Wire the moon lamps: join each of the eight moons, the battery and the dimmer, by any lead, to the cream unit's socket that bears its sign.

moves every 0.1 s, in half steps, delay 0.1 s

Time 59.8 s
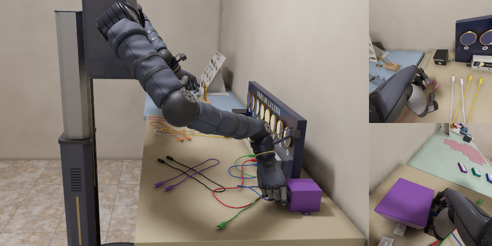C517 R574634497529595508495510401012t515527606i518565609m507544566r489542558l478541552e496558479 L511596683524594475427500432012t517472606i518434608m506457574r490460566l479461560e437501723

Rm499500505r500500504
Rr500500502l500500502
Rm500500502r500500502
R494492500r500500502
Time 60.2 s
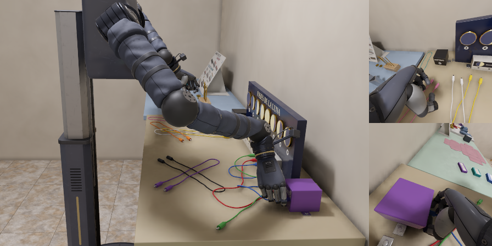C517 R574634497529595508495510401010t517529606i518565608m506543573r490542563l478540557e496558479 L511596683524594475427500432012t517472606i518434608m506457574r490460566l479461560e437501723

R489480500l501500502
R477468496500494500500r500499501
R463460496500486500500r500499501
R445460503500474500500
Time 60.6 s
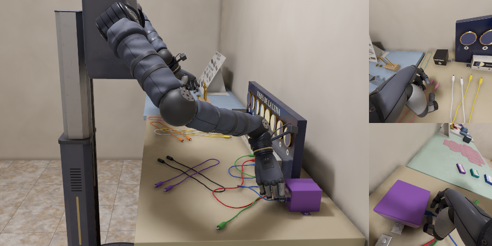C517 R571629497529595509497510401010t517529606i518565608m506543574r490542565l479540559e494557476 L511596683523594475427500432012t517472606i518434608m506457574r490460566l479461560e437501723

R430464516499460499500r500499501
R424474536499444499500l500499500
R426484561499432499500e456462456
R431492576497424497500e467468468
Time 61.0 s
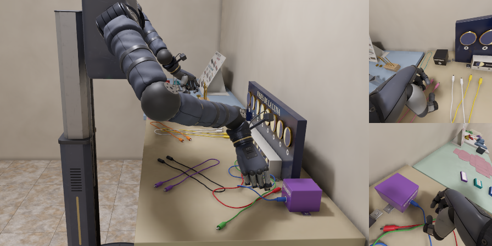C517 R557622500526595516526509404010t517529606i518565608m506543574r490540566l479539559e483549463 L511596683524594475427500432012t517472606i518434608m506457574r490460566l479461560e437501723

R438498580497422497500e471476475
R442500579500420497500e475476479
R444500578500420497500
R445500573500420497500
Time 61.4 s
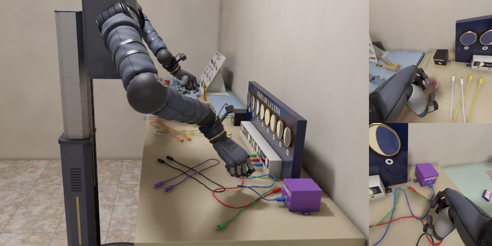C517 R542621518515595527576506435010t517529606i518565608m506543574r490540566l478539559e477543457 L511596683524594475427500432012t517472606i518434608m506457574r490460566l479461560e437501723

R447498572503420497500
R447498575503420497500
R448500576502420496500
R447500578503420497500e524492505
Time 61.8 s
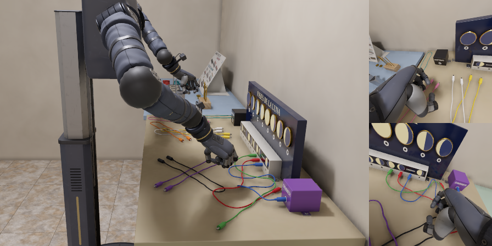C517 R529621535499595532599504490010t517529606i518565608m506543574r490540566l478539559e474540455 L511596683524594475427500432012t517472606i518434608m506457574r490460566l479461560e437501723

R444498580504420499500e541490511
R445498582504422499500
R445498582504426499500
R450500578503436500500
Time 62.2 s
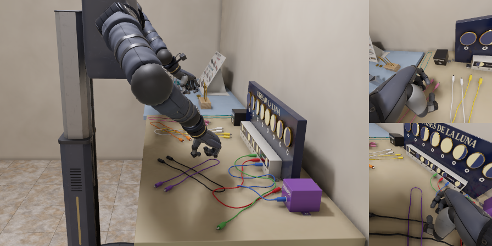C517 R516620552482594528587502549010t517529606i518565608m506543574r490540566l478539559e482539457 L511595683524594475427500432012t517472606i518434608m506457574r490460566l479461560e437501723

R454500571503448500500
R457502560501460499500
R462504550500470500500
R469506537501480501500
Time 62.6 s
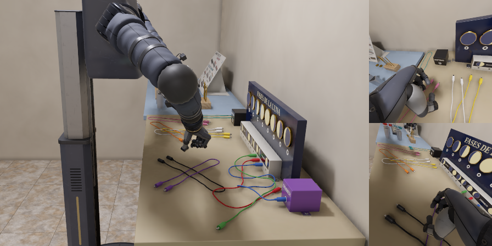C517 R505620567473594520560500580010t517529606i518565608m506543574r490540566l478539559e496540466 L511596683523594475427500431012t517472606i518434608m506457574r490460566l479461560e437501723

R478508526
R485508517500498500500
hold
hold
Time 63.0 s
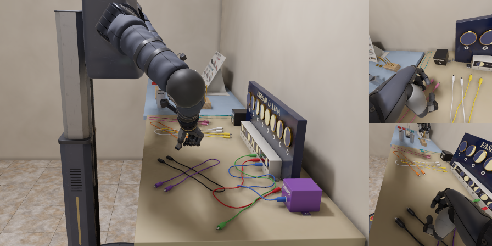C517 R499622574471594518552500585010t517529606i518565608m506543574r490540566l478539559e500544471 L511596683524594475427500432012t517472606i518434608m506457574r490460566l479461560e437501723

R499500501t500499501i499501500
R491506505500496500500
R483514511500490500500t500499500
R475520515500482500500
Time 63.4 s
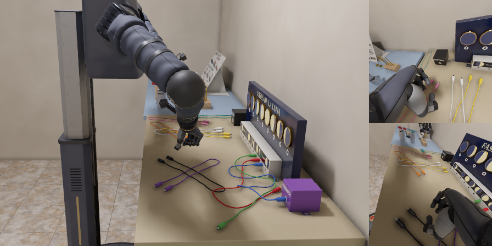C517 R498622574471594518551500586011t517529607i517566608m506543574r490540566l478539559e500544472 L511596683524594475427500432012t517472606i518434608m506457574r490460566l479461560e437501723

R473524518500478500500
R471528519501476501500
R471530519500476503500
R477530516500482500500
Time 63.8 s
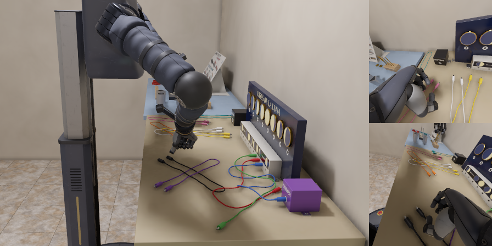C517 R492628578468594513537500593011t517528606i517566608m506543574r490540566l478539559e505546478 L511596683524594475427500432012t517472606i518434608m506457574r490460566l479461560e437501723

R481530512500488500500
R487528507
R493524504
R494518503
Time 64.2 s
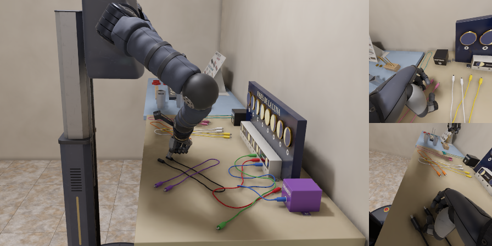C517 R488634581467594510528500596011t517528606i517566608m506543574r490540566l478539559e509549485 L511596683524594475427500432012t517472606i518434608m506457574r490460566l479461560e437501723

R497510503
R499504501
hold
hold
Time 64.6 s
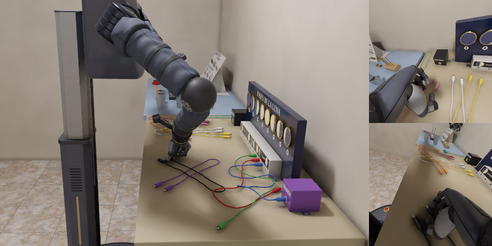C517 R487637581467594510528500596011t517528606i517566608m506543574r490540566l478539559e508551485 L511596683524594475427500432012t517472606i518434608m506457574r490460566l479461560e437501723

R501500499499500499500t501504500i501496500
Ri501495500
Ri501495500
Rt500502500i500495500
Ri500495500
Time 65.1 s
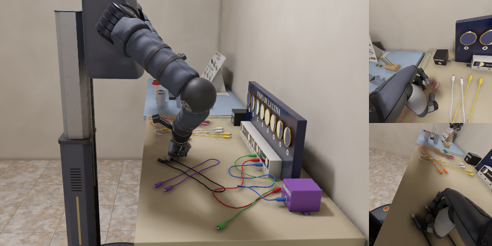C517 R487637581467594509528500596006t518531606i518562608m506543574r490540566l478539559e508551485 L511596683524594475427500432012t517472606i518434608m506457574r490460566l479461560e437501723

Rt500501499i501496498
Rt501512494i502488492m500500498r500500497l501501498
Rt503521487i505481485m500500497
R500488500t503523486i505480486m500500497r500500497l501501497e507490499
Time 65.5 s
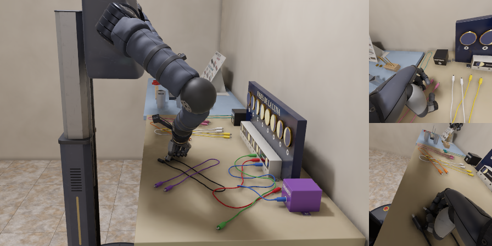C517 R487637581467594509528500596002t518533605i519557607m506543573r490540566l479539559e508551485 L511596683524594475427500432012t517472606i518434608m506457574r490460566l479461560e437501723

R501476499501502499500t503525485i505478485m500500497r500500497e503486492
R512468492500514500500t503525484m500500497r500500497l500500498e481494471 L500500500
R525464485499530501500t503525482i505477483m500500497r500500497l500500498e456504453
R539472474497546500500t504525481m500500497r500500497l500500498e434516444
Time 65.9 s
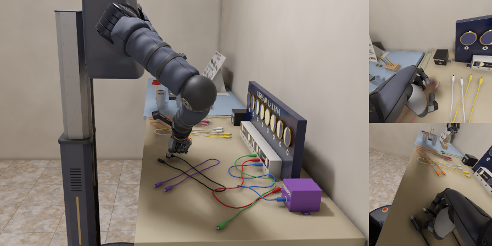C517 R489633581468594511532500595001t517534607i519557608m506543569r490540562l479540556e507549482 L511596683524594475427500432012t517472606i518434608m506457574r490460566l479461560e437501723

R550480469497558500500
R553488466497564500500m500500497r500501497l500501498
R552496468496566501500
R549500470497568503500
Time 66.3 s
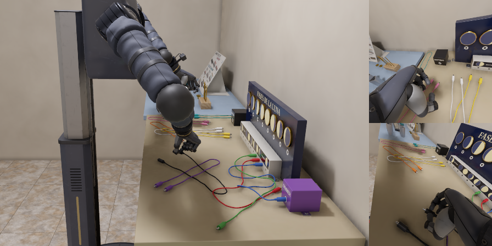C517 R499628575474594521567502574001t518535607i519557608m506543566r490540559l479540553e491554471 L511596683524594475427500432012t517472606i518434608m506457574r490460566l479461560e437501723

R547500475499568501500m500501498r500501499l500501498e449530496
R546500473499568501500e462530506
R545500474497568503500e470534515
R542500477498568504500m500501499r499501499e477538522
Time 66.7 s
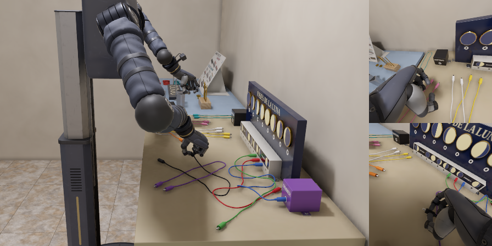C517 R510628569485594530595505531001t518535607i519557609m506544563r490541557l478542551e480560469 L511596683524594475427500432012t517472606i518434608m506457574r490460566l479461560e437501723

R540500479500568503500e482540528
R542502477500568503500e488540534
R542502477498568504500e493540542
R542500477498568504500e497540547
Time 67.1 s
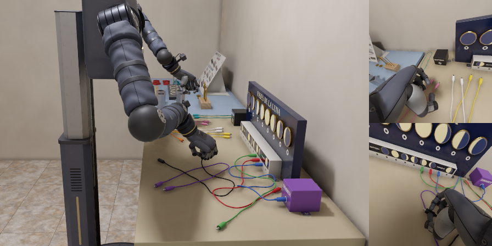C517 R520627563499594534598508480002t518535607i519557609m506545562r490542556l478542551e475568474 L511596683524594475427500432012t517472606i518434608m506457574r490460566l479461560e437501723

R543500479501568504500e501540551
R543502479501568504500e504538554
R546500479500568503500e508534558
R549500476501568501500e512530560
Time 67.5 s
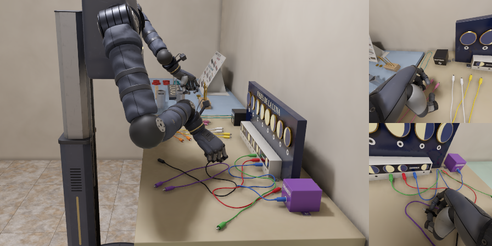C517 R530628558513594531574511434002t518535607i519557609m506545562r489542556l478542551e475576485 L511596683524594475427500432012t517472606i518434608m506457574r490460566l479461560e437501723

R552502476503566503500e515526560
R554504476503562503500e519522559
R554506479501556501500e524516557
R549508485501546501500e524510549
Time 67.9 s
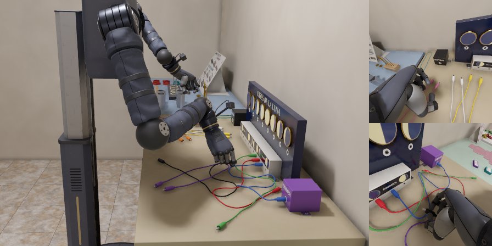C517 R542628552525594523532514406002t518535607i519557609m506545562r489542556l478542551e478582498 L511596683524594475427500432012t517472606i518434608m506457574r490460566l479461560e437501723

R541510489503536500500
R534512493501522499500
R526512498500510500500
R514506500
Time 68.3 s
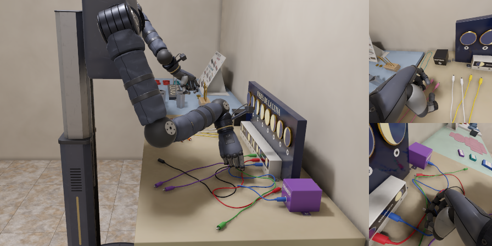C517 R552630549530594517505516401002t518535607i519557609m506545562r489542556l478542551e483584507 L511596683524594475427500432012t517472606i518434608m506457574r490460566l479461560e437501723

hold
hold
hold
R510504499500496500500
R524508499500492500500
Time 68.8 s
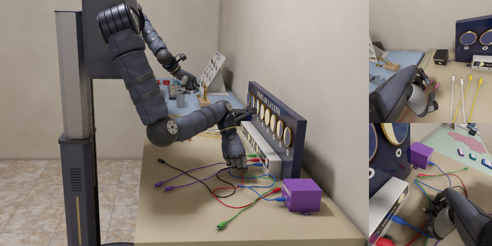C517 R554631549530594516504516401002t518535607i519557609m506545562r489542556l478542551e484583508 L511596683524594475427500432012t517472606i518434608m506457574r490460566l479461560e437501723

R534508498500490500500
R538506500500488500500
R537504501500490500500
R531502501500494500500
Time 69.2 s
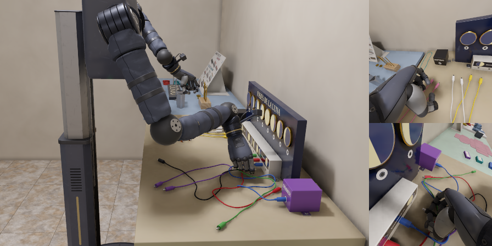C517 R560633549529594518511516402002t518535607i519557609m506545562r489542556l478542551e487582509 L511596683524594475427500432012t517472606i518434608m506457574r490460566l479461560e437501723

R525500501e518490505
R520500501e516492502
R516500499
R511500500500502500500
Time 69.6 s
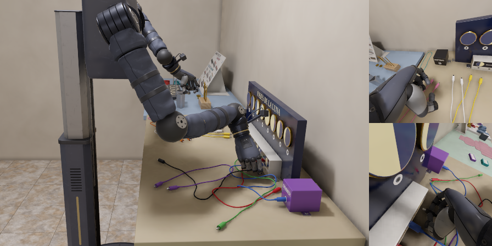C517 R566633550528594519514516402002t518535607i519557609m506545562r489542556l478542551e491580510 L511596683524594475427500432012t517472606i518434608m506457574r490460566l479461560e437501723

R510498502500508500500
R510498502500518503500
R516498502500526503500
R521498502500530503500
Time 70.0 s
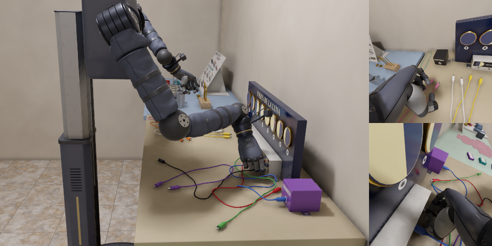C517 R568633550528594517507516401002t517535607i519557609m506545562r489542556l478542551e493580514 L511596683524594475427500432012t517472606i518434608m506457574r490460566l479461560e437501723

R523500504500524503500
R521500502499516501500
R521498502
R521498499500502500500
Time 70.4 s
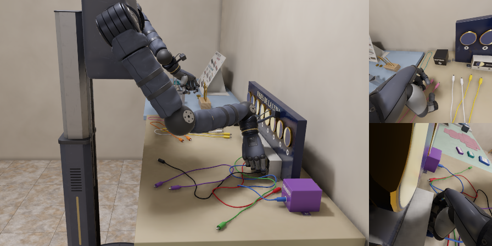C517 R571633550529595511489515402001t516535606i519558609m506545562r489542556l478542551e497579521 L511596683524594475427500432012t517472606i518434608m506457574r490460566l479461560e437501723

R520498501
hold
R511500500500498497500
R504500499500494497500
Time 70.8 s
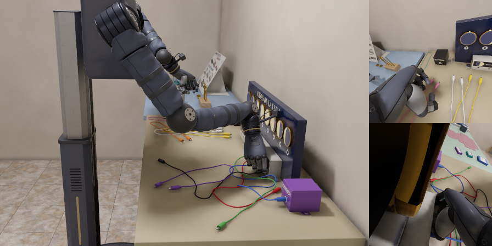C517 R572633550528595511488515402001t514536606i519558609m506545562r489542556l478542551e498578523 L510595683524594475427500432012t517472606i518434608m506457574r490460566l479461560e437501723

R499500499501492499500t508523483r500501500
R493500498501494499500
R493500498500496500500i505476480
hold
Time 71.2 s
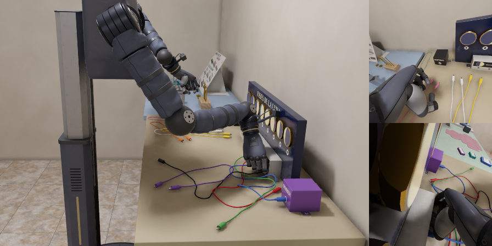C517 R572633550529595513493515401001t517536606i519558610m506545562r490543556l478542551e496579520 L511596683524594475427500432012t517472606i518434608m506457574r490460566l479461560e437501723

hold
hold
hold
R492500500501496499500
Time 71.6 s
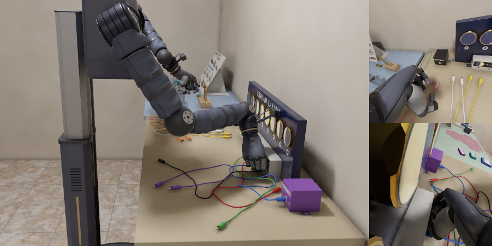C517 R571633550529595513493515401001t520536606i518558610m506545562r490543556l478542551e496579520 L511596683524594475427500432012t517472606i518434608m506457574r490460566l479461560e437501723

R482502498500492497500
R477504499500492497500
R477502499500492497500t498520486i505477482e485504478
R477502499499492499500t498519488i504481487
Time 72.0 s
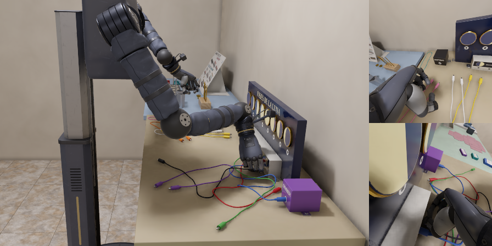C517 R568634550530594514498515401000t523541603i520551605m506545562r490543556l478542551e493581517 L511596683524594475427500432012t517472606i518434608m506457574r490460566l479461560e437501723

R477502499500492500500t499520486i505480485
R484502501
Rt499522483i505478482
hold
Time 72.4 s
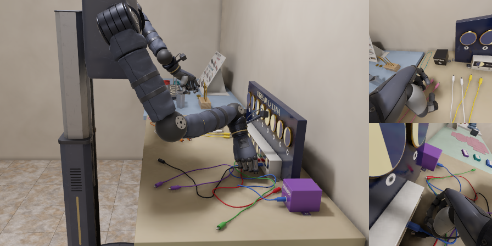C517 R564634550530594516503515401000t523542605i519551607m506545562r490543556l478542551e490581513 L511596683524594475427500432012t517472606i518434608m506457574r490460566l479461560e437501723

R497498500t500521484i505479483m500500501
R490490498t498512491i503489490m500500502r500499502l501499502
R482482498500498500500t496497500i500504498m500499507r500498507l501498506
R473478498499488499500t495489501i498513501m500499510r500498508l501497506
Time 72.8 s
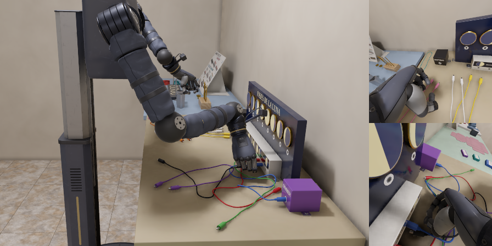C517 R562632550530594516503515401000t523542605i519551607m506545564r490542557l478541552e490582512 L511596683523594475427500432012t517472606i518434608m506457574r490460566l479461560e437501723

R463480496496476498500t495488502i498513502m500499508l500499506
R456484497493460498500m500500505r500499503
R453490500492446494500t500497500r500500502l500500502e471488428
R450496500490436493500i500501500m500500502e470478416
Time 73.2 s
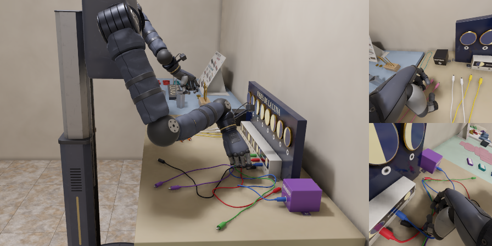C517 R554628550527594519527511404008t518531606i518564608m506544573r490540565l478539559e485582504 L511596683524594475427500432012t517472606i518434608m506457574r490460566l479461560e437501723

R448502500492432494500t500501500m500500501r500500501e469472417
R450506500493438493500e470470424
R458512502496446493500
R467520500497456494500
